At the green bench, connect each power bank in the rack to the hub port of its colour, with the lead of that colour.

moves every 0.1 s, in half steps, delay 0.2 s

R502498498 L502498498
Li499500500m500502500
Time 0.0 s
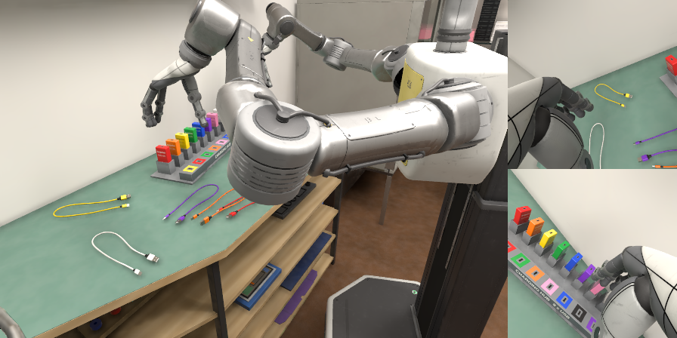C528 R498575554500600500402500522104t509490633i525612635m507613635r489613631e587560596 L457562429500600500597500478104t509510633i525388635m507387635r489387631e507544343

Li497500500m499521498r499511501
Li494500500m498547484r499545493
Li493500500m500557458r500563468
Lm501540454r501552444
Lm502516468r502523451
hold
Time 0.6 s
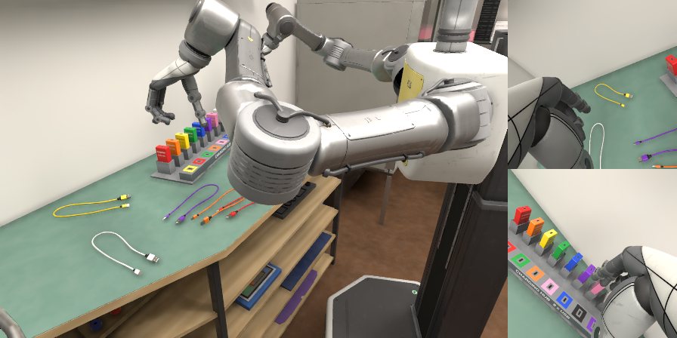C528 R498575554500600500402500522104t509490633i525612635m507613635r489613631e586560596 L457562429500600500597500478078t509510633i518388634m505445605r487445611e507544343

Lm500501493r500500492
hold
Ri499500500m500498500 Lm500500497
Ri497500500m499479498r500489501
Ri494500500m498453484r499455493
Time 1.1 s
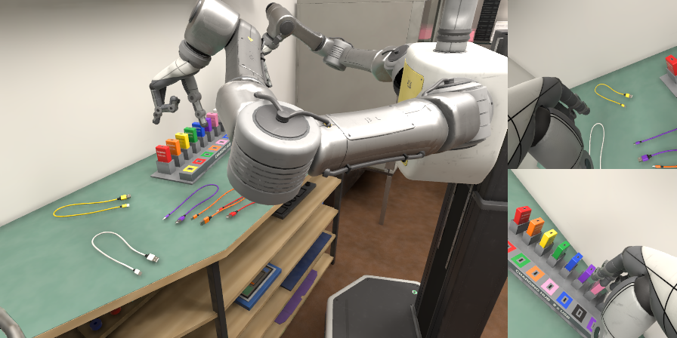C528 R498575554500600500402500522104t509490633i525612635m507613635r489613631e586560596 L457562429500600499597500478073t509510633i517389635m506453581r489457572e507544343

Ri493500499m500442458r499437468
Rm501460454r500448443
Rm502484468r500477450
Rr501495478
Rm500499493r501500493
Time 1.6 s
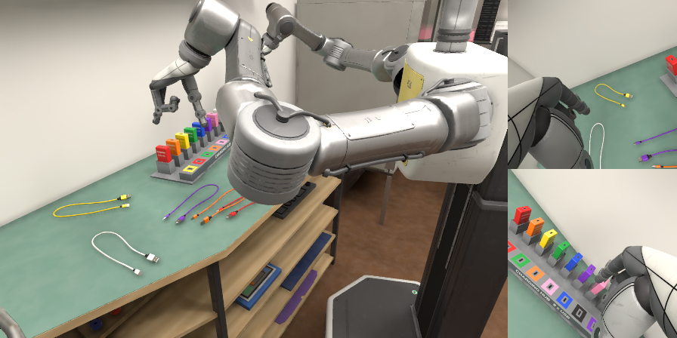C528 R498575554500600500402500522075t509490633i517612634m506550597r488547598e586560596 L457562429500600500597500478073t509510633i517389635m507453580r489457572e507544343

hold
Rt501504501i500492502m500500497 Lt500496501i499502501
R502496500t501507501i499489502 L504496499t501493501i499506501
R502494500t502510500i500487501 L504494499t502490501i500509501
R504492497t502510500i500489500 L502494498t502490500i500510500
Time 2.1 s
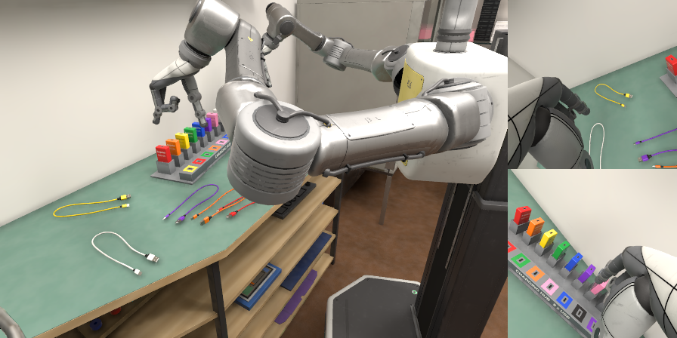C528 R498575554500600500402500522069t509492634i517608635m506547581r489543572e586560596 L457562429500600499597500478070t509508634i516391635m507453580r489457572e507544343

R504494497t502510500i500490500 L502494498t501491499i500510499
Rt502510500i500490500 Lt502491497i500509496
Rt502510500i500490500 Lt502491494i500509493
Rt502510500i500490500 Lt502490491i500509490
Rt502510500i500489500 Lt502490491i500510492
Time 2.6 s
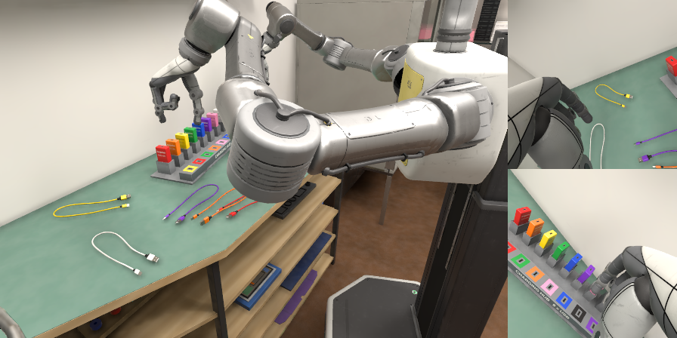C528 R498574554500600500402500522043t512509634i516589636m507547581r489543572e586559596 L457561429500600500597500478045t512492632i516408633m507453580r489457572e507543344

Rt502509500i500489500 Lt502490494i501510495
Rt501508500i500489499 Lt502491497i501510498
R502496498t501507500i500494499 L504498497i501510500
R504496497t502508500i500496500 Li501510500
R504496497t500502499i500496499r500501499 Lt501497500i501505500
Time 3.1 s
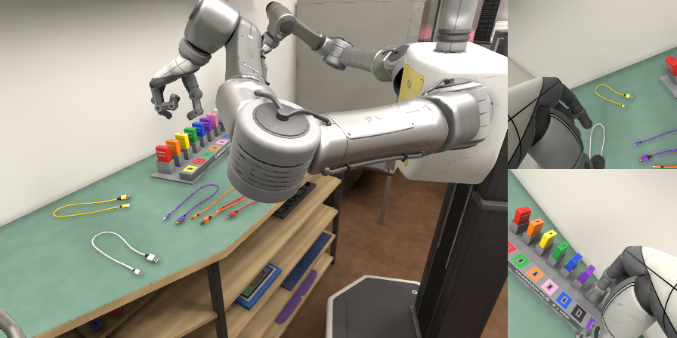C528 R498574554500600500402500522021t514523634i517572635m507547580r489543572e586560596 L457561429500600500597500478021t515476622i517424623m507453580r489457572e507543344

Rt501516496i503480495m500500497r500501497 Lt501495500i501504500
Rt500500501i500499500m500500499r501500500 Lt501493500i500502500
Rt500500502m500500501r500500501 Lt501496500
Rt499501500i499503501m500500501r500500501 Lt501496501
Rt500501500i499504501m500500501 Lt500498500i500504499r500500499 B506501494
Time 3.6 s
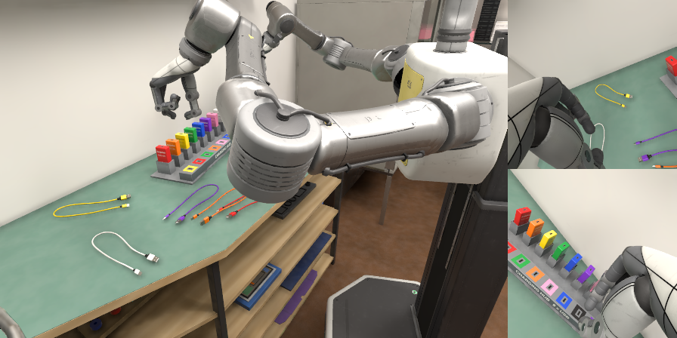C528 R499574554500600500402500522006t516532633i518563634m507547579r489543571e586559596 L457561429500600500597500478010t516469622i518432624m507453580r489457572e507543343

Lt500500501i500501500 B517504481
Lt500499500 B528507469
B534508463
B533507464
L506496497t500499500 B525505473
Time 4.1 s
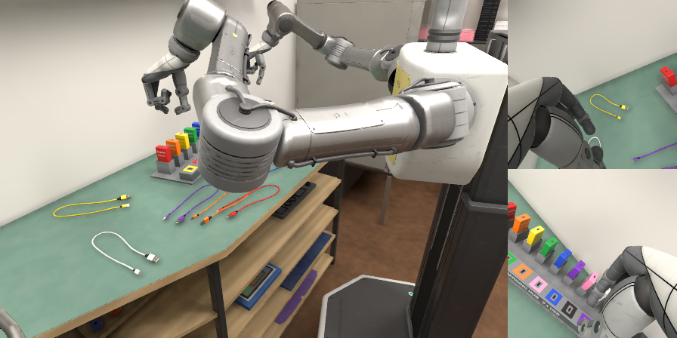C528 R498573560500600500404500527010t515532634i517569635m507547581r489544571e587559598 L450561438500600500596500473008t517467623i518434624m507453580r489457571e495543350

B512503487
hold
hold
hold
hold
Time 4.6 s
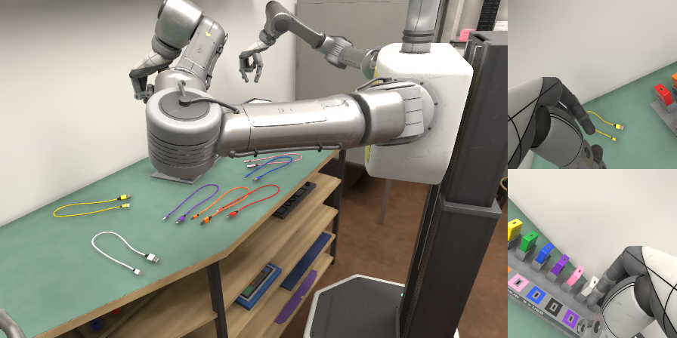C528 R496574571500600500406500535010t515532634i517569635m507547581r489544571e590559601 L439561453500600499594500465006t517466623i518433624m507453580r489457571e477543360

hold
hold
hold
hold
L502498498
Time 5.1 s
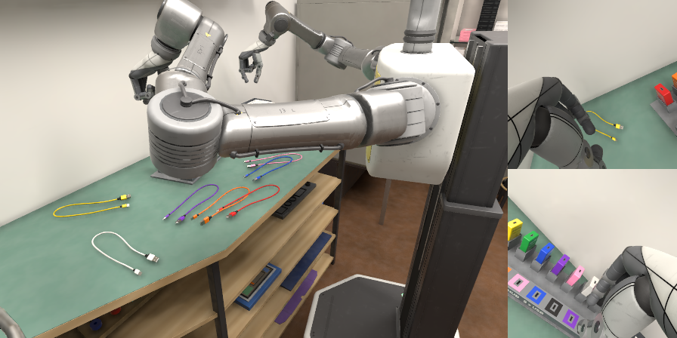C528 R496574571500600500406500535010t515532634i517569635m507547581r489544571e589559601 L439561452500600499594500465006t517466623i518433624m507453580r489457571e477543361

hold
hold
hold
R504498497e500496500 L504498497e498498500
Re502492500 Le498494502
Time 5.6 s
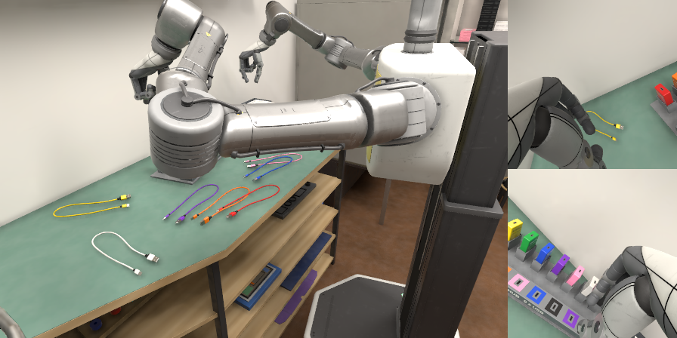C528 R497574571500600500406500535010t515532634i517569635m507547581r489544571e589559601 L439561452500600499594500465006t517466623i518433624m507453580r489457571e477543361

Re502492500 Le500492498
R502500498e502492500 L502502498e500492498
Re502490500 Le500492498
R502500498e504488499 Le500490498
Re504486499 Le498486498
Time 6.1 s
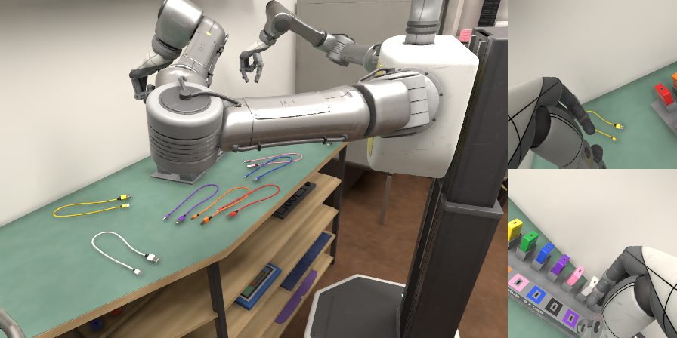C528 R497574570500600500406500535010t515532634i517569635m507547581r489544571e591557601 L439561452500600499594500465006t517466623i518433624m507453580r489457571e477541360

Re506482499 Le500486498
Re506484499 Le500488498
Re506484497 Le500486498
Re506482497 Le500484498
Re506478497 Le502484498
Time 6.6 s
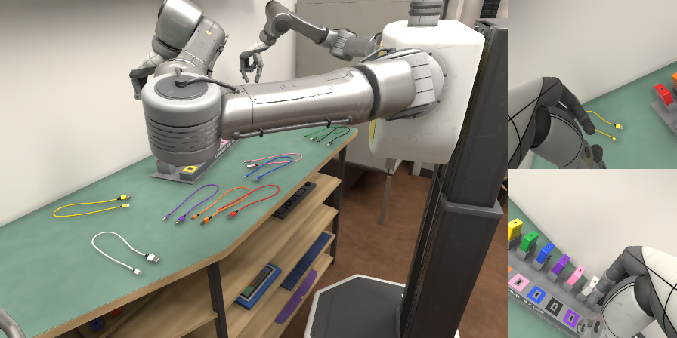C528 R497574570500600500406500535010t515532634i517569635m507547581r489544571e593552601 L439562452500600499594500465006t517466623i518433624m507453580r489457571e477537358

Re506478497 Le502484498
Re506480497 Le502484500
Re506480497 Le502482500
Re504480497 Le502484500
Re503484495 Le502486500
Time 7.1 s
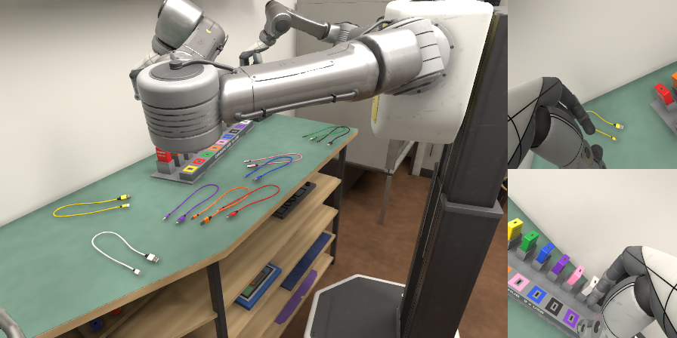C528 R497574571500600500406500535010t515532634i517569635m507547581r489544571e596546600 L439561452500600499594500465006t517466623i518433624m507453580r489457571e478532357

Re503484495 Le502486502
Re503480495 Le502484502
Re503480495 Le502484502
R502496498e501482496 Le502486502
Re501486496 L502498500e502488502
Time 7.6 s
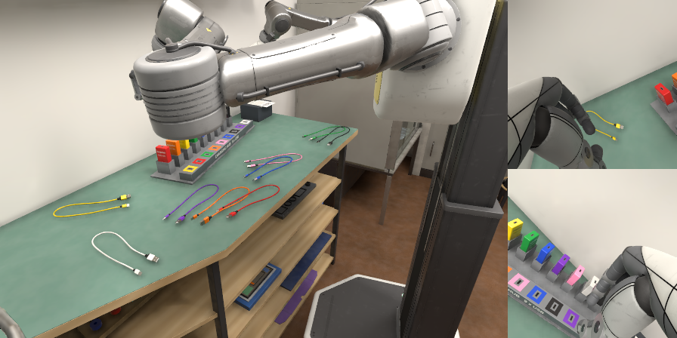C528 R497574571500600500406500535010t515532634i517569635m507547581r489544571e598540600 L439561452500600499594500465006t517466623i518433624m507453580r489457571e479527356

Re499490496 Le500490502
Re499492496 L502496498e500492502
Re499494496 Le500494502
hold
R504496497e498496498 Le500498502
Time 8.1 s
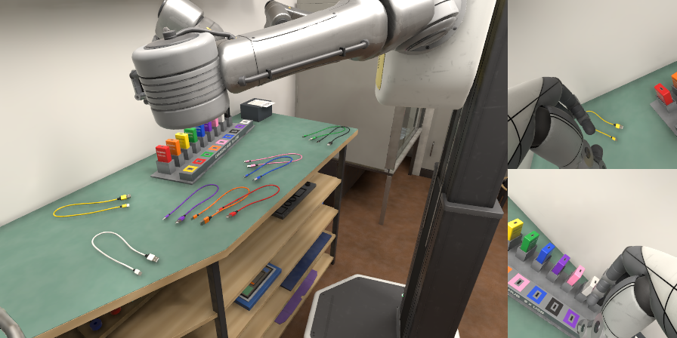C528 R496574570500600500406500535010t515532634i517569635m507547581r489544571e599535599 L439561452500600499594500465006t517466623i518433624m507453580r489457571e480523356

hold
hold
hold
hold
hold
R503498491496500501500
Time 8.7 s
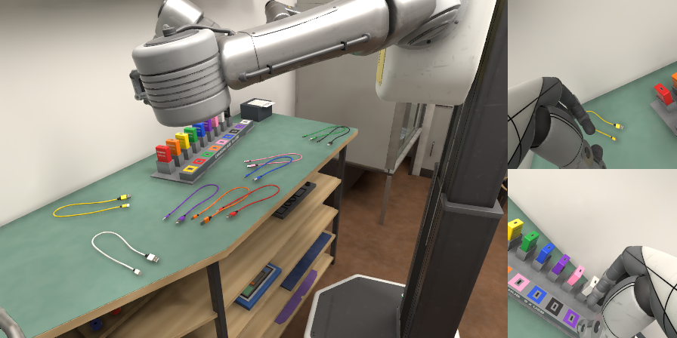C528 R497574570500600500406500535010t515532634i517569635m507547581r489544571e599534598 L439561452500600500594500465006t517466623i518433624m507453580r489457571e480522356

R504502475488502504500e502504500
R505506455477504506500e504504499
R509506434463504506500e508504499
R514502413449508508500e514504500
R519496395436514506500e518508499
R525486382421520503500e522510498
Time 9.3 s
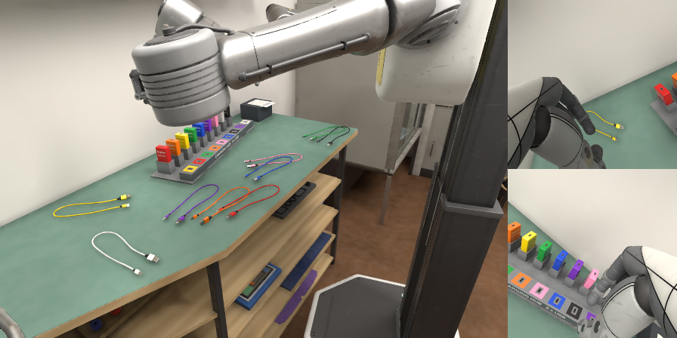C528 R497575560497598482407503537010t515532634i517569635m507547581r489544571e601535598 L439561452500600500594500465006t517466623i518433624m507453580r489457571e480522356

R529472378406526497500e528508499
R531452381393534491500e532510497
R529432394381542481500e534506498
R523416417372548470500e536506498
R509408454366554459500e534508496
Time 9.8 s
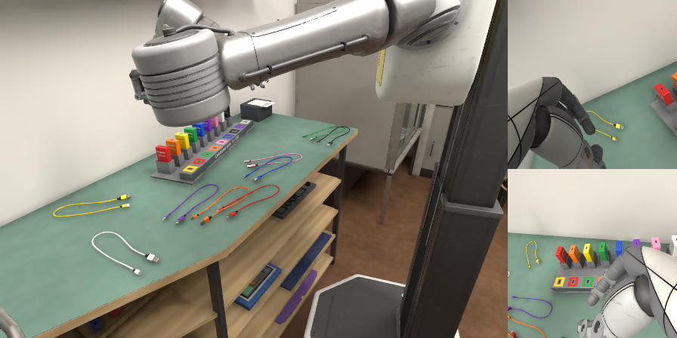C528 R503568527484559421417535543010t515532634i517569635m507547581r489544571e609536599 L439561452500600500594500465006t517466623i518433624m507453580r489457571e480522356

R490410491362558452500e530510495
R474422527366560447500e521512494
R462442555372558446500e515516493
R457464570382552446500
R456486576392548449500
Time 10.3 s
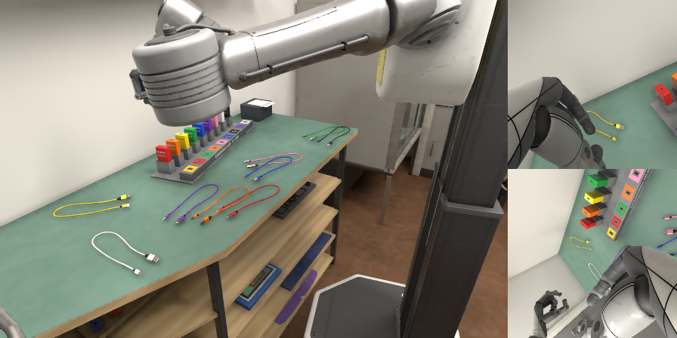C528 R501541519440465428457590493010t515532634i517569635m507547581r489544571e617535598 L439561452500600500594500465006t517466623i518433624m507453580r489457571e480522356

R457504574401546449500e491514497
R461524569407544450500
R469542560417540451500
R480554550423538450500e484504499
R492564536429534451500e486506498
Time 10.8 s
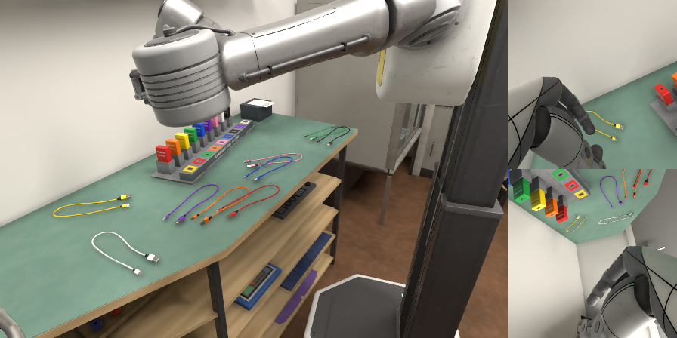C528 R487539542405470505477561424010t515532634i517569635m507547581r489544571e617537598 L439561452500600499594500465006t517466623i518433624m507453580r489457571e480522356

R500570522437532451500e482506499
R506568513446528454500e482504499
R513564504452524457500e486502500
R518556497459522462500e486500500
R519546493468518467500e488500502
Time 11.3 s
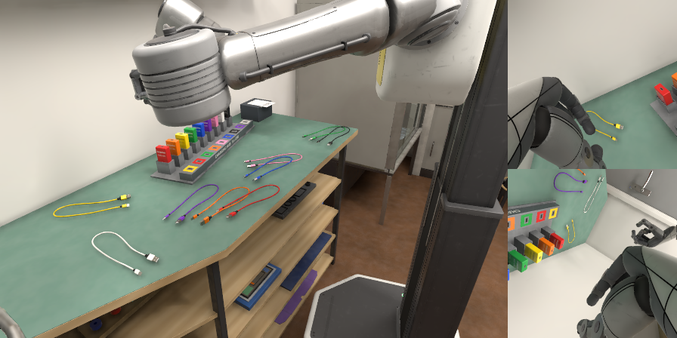C528 R485560553411529536468517407010t515532634i517569635m507547581r489544571e614539597 L439561452500600499594500465006t517466623i518433624m507453580r489457571e480522356

R519536493475512474500e490500500
R515526493483508481500
R509516494490506487500
hold
R504500497498500498500
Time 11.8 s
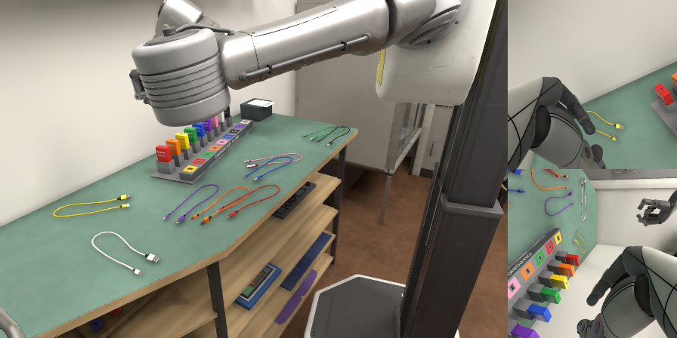C528 R490573552429562535457501410010t515532634i517569635m507547581r489544571e612539597 L439561452500600500594500465006t517466623i518433624m507453580r489457571e480522356

hold
hold
R500498498
R490498491502502500500
R479498483500504500500
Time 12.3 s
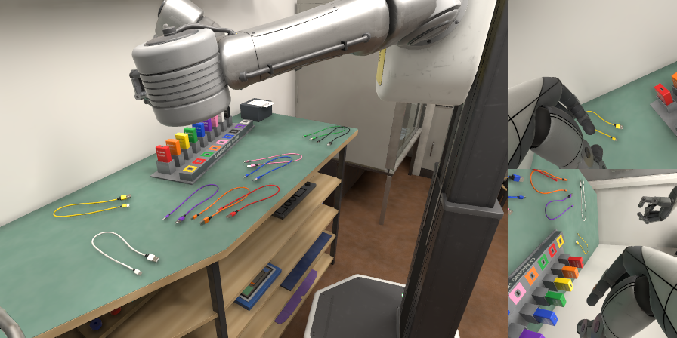C528 R490575551432565534455500410010t515532634i517569635m507547581r489544571e612538598 L439561452500600500594500465006t517466623i518433624m507453580r489457571e480522356

R463496470500508500500
R447494458500510502500
R430492447500512502500
R422494442502514500500
R428494445502514500500
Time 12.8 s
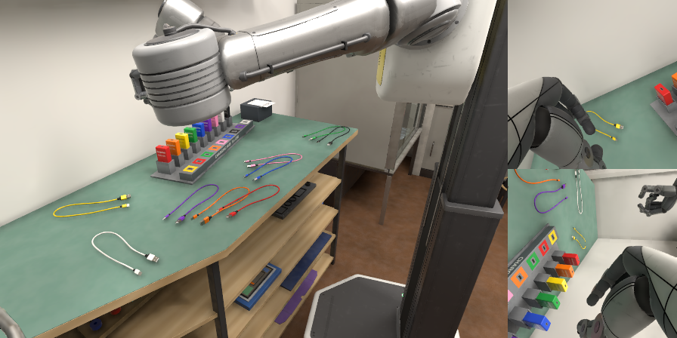C528 R480574544434564538450500414010t515532634i517569635m507547581r489544571e601547594 L439561452500600499594500465006t517466623i518433624m507453580r489457571e480522356

R441494451500512502500
R458494464500508502500
R476494480500506502500
R490496491
R500498498500500500500
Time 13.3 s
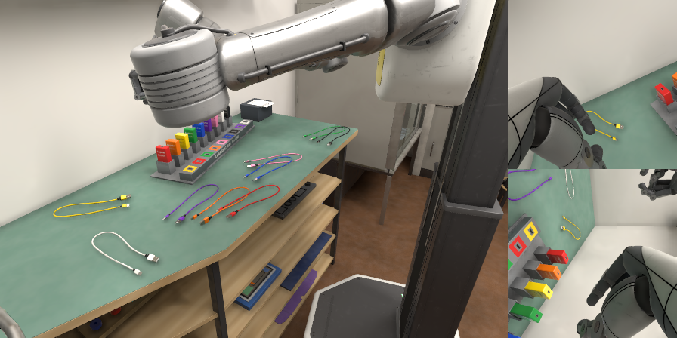C528 R463573532438564546441500419010t515532634i517569635m507547581r489544571e577558582 L439561452500600500594500465006t517466623i518433624m507453580r489457571e480522356

hold
hold
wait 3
R502500502 L502498502
hold
hold
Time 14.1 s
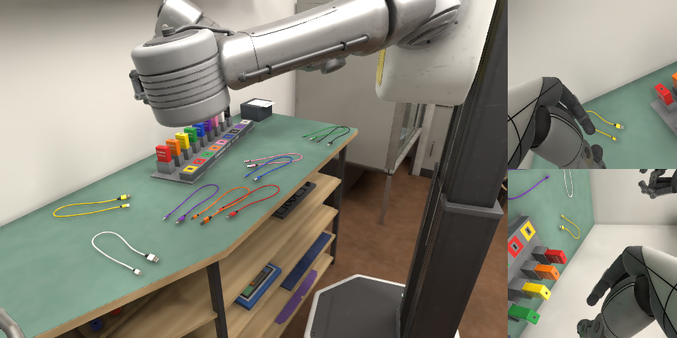C528 R462573532439564546440500420010t515532634i517569635m507547581r489544571e574559580 L439561452500600500594500465006t517466623i518433624m507453580r489457571e480522355

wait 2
L503500504500502500500
L502502512502506500500
L503506520504510501500e497496505
L505512528506514501500e497498505
L504514534508520501500e496502511
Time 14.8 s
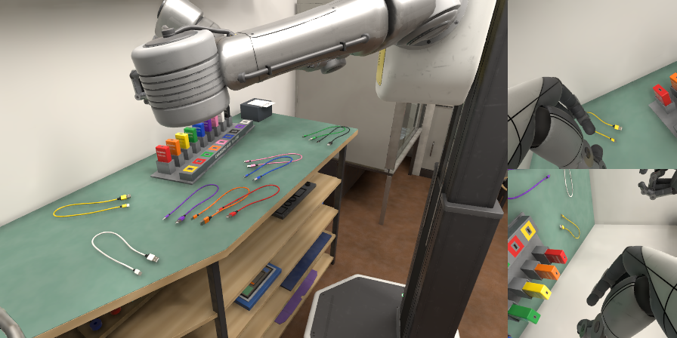C528 R462574532439564546440500420010t515532634i517569635m507547581r489544571e575559580 L439562453500600500593500464006t517466623i518433624m507453580r489457571e480523356

L504518540511524502500e496500511
L505520546511526504500e495498509
L510522551513530504500e494498513
L513522555515534506500e494498513
L515524556517538505500e494500513
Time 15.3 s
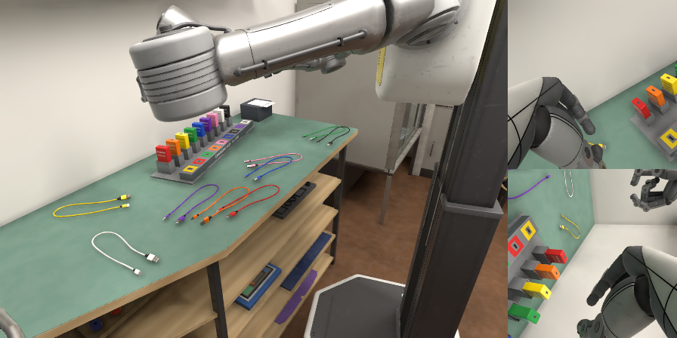C528 R462574532439564546440500420010t515532634i517569635m507547581r489544571e575559580 L440567464499600507584505446006t517466623i518433624m507453580r489457571e479521358

L519526556519542507500e494500513
L525524555522544509500e494498513
L529522552522546511500e493496517
L534522547524548510500e493496517
L541520542526548512500e493494517
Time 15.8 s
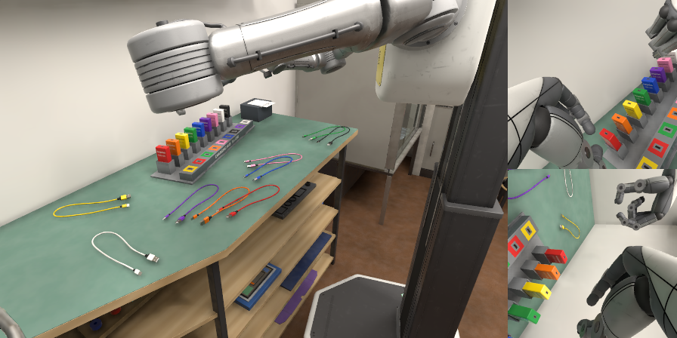C528 R462574532439564546440500420010t515532634i517569635m507547581r489544571e575559581 L443573479499598521562517423006t517466623i518433624m507453580r489457571e477520362

L546516535529550514500
L554508530531554515500
L565498528535558519500
L586486529538564522500e489502534
L616474528539576528500e487506545
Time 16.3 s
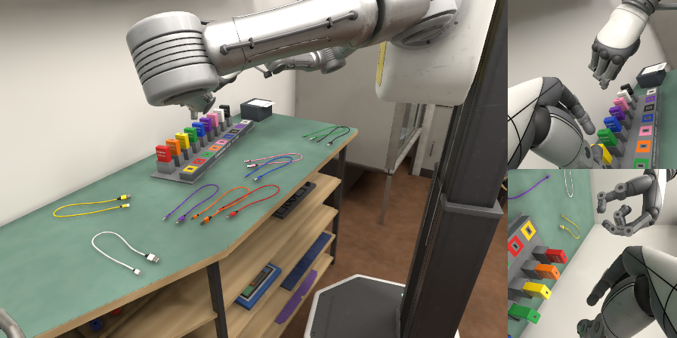C528 R462574532439564546440500420010t515532634i517569635m507547581r489544571e575559580 L454578491503590543518541411006t517466623i518433624m507453580r489457571e475519366

L649472520538588532500e488512551
L667478505534594533500e489516557
L662494486526592532500e491518556
L646512466520590533500e493524558
L625528449511586533500e495522556
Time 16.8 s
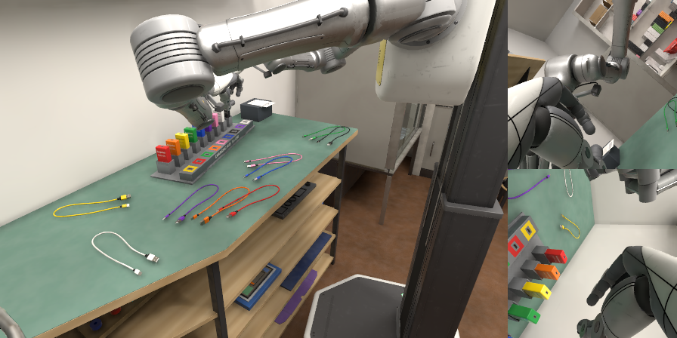C528 R462574532439564546440500420010t515532634i517569635m507547581r489544571e575559580 L489572499523573564442564449006t517466623i518433624m507453580r489457571e473521376

L603544436504582534500e497520555
L576554431500576535500e499520553
L551560429496572535500e500520551
L529564430490568538500e501516553
L508562438488560538500e502516548
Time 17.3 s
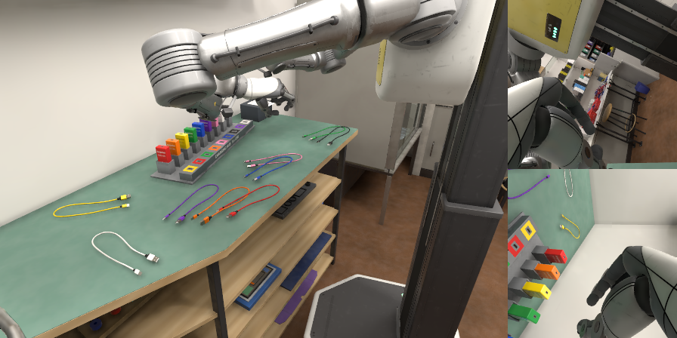C528 R462574532439564546440500420010t515532634i517569635m507547581r489544571e575559580 L521581484543578545410540515006t517466623i518433624m507453580r489457571e472527388

L491558445486554537500e503516544
L480550451486546537500e504514540
L471544460486540537500e504510536
L468536467487534534500e504510534
L468528475489530530500e503508530
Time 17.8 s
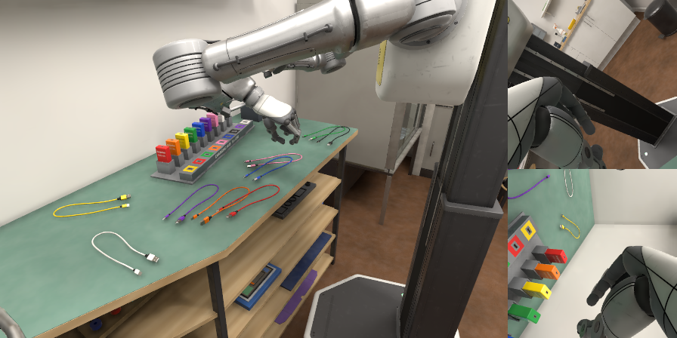C528 R462574532439564546440500420010t515532634i517569635m507547581r489544571e575559580 L522598467530594517421514560006t517466623i518433624m507453580r489457571e473531398

L467520481490524526500e504508526
L471514486492518524500e504506522
L478510489493512519500e503504518
L485506492494508513500e502504514
L491502495497506509500e502502510
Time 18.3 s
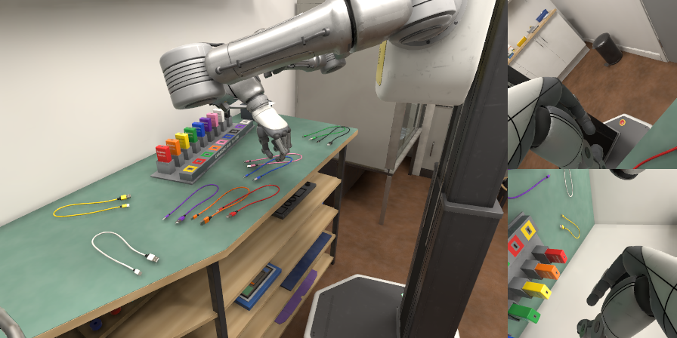C528 R462574532439564546440500420010t515532634i517569635m507547581r489544571e575559581 L511606460507600503437502577006t517466623i518433624m507453580r489457571e474533404

L498502498499502504500
hold
hold
hold
hold
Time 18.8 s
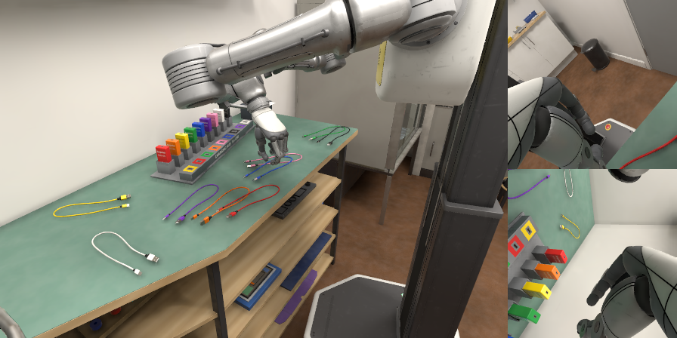C528 R462574532439564546440500420010t515532634i517569635m507547581r489544571e575559581 L509607459500600500440500580006t517466623i518433624m507453580r489457571e474534406

L502498498
L501498496
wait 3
L502506498
L502514498
L502526498
L502536500
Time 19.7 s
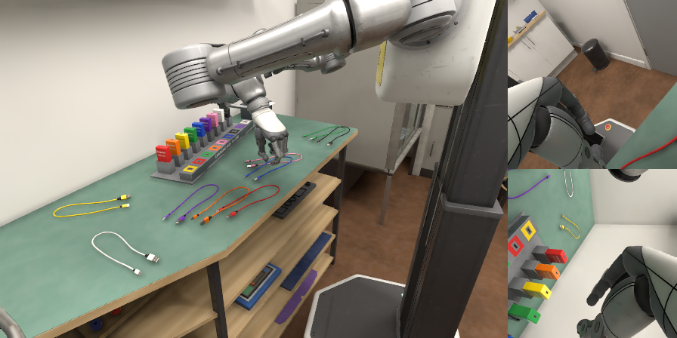C528 R462574532439564546440500420010t515532634i517569635m507547581r489544571e575559581 L509608459500600500440500580006t517466623i518433624m507453580r489457571e474534406

L502546500
L502550498
L502548498
L502540498
L502528498
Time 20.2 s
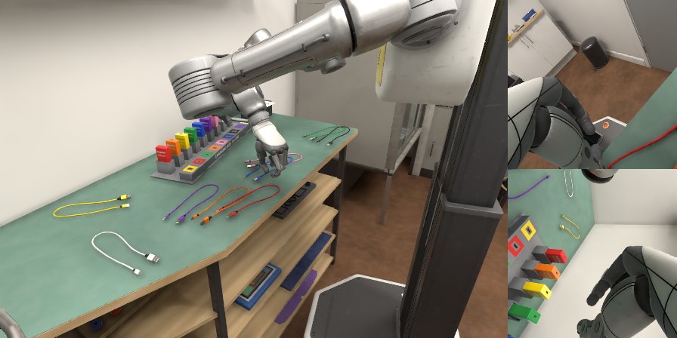C528 R462574532439564546440500420010t515532634i517569635m507547581r489544571e575559581 L509619459500600499440501580006t517466623i518433624m507453580r489457571e476540407

L502516498
L502506498
hold
hold
hold
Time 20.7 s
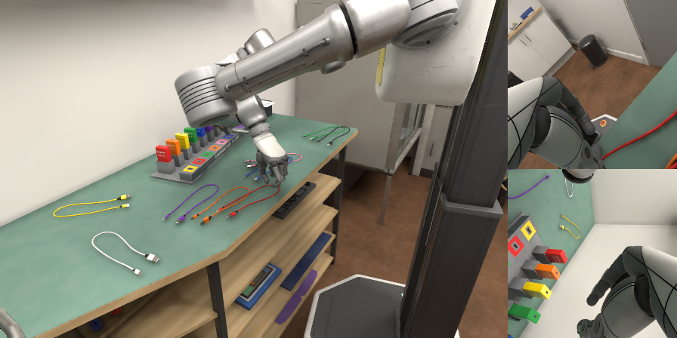C528 R462574532439564546440500420010t515532634i517569635m507547581r489544571e575559581 L509626459500600500440500580006t517466623i518433624m507453580r489457571e478544408

hold
R501496496
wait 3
L500510498
L498520498500498500500
L497530496502496500500
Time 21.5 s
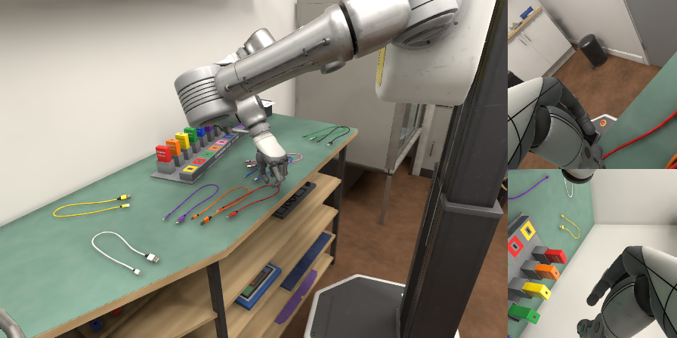C528 R462573532439564546440500420010t515532634i517569635m507547581r489544571e574559580 L509626459500600500440500580006t517466623i518433624m507453580r489457571e478544408

L497536496502494500500
L497532496
L500524498
L502518500
L502512500
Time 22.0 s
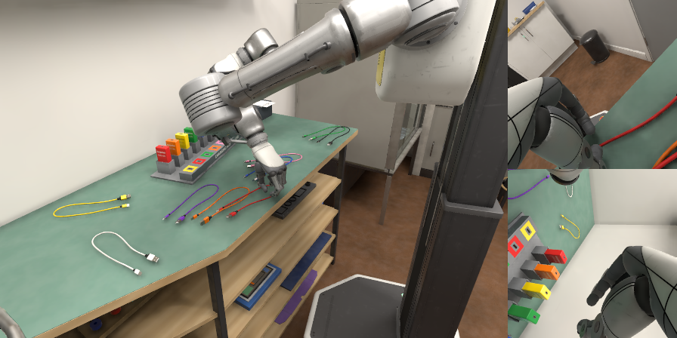C528 R462573532439564546440500420010t515532634i517569635m507547581r489544571e574559580 L507634459500600500437500578006t517466623i518433624m507453580r489457571e480548408

L502506498
hold
Lt500498500i500501500
Lt501495500i500504501
Lt501495500
